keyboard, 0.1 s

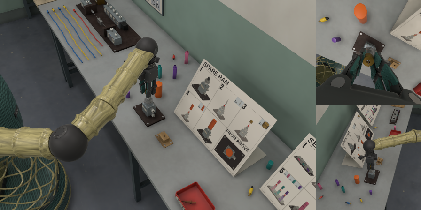R -44 972 982, 0 100 0, 67 0 -74, 25. Base. Camera 1130, 0 74 68, 100 0 0

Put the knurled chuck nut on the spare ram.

> f4 x6
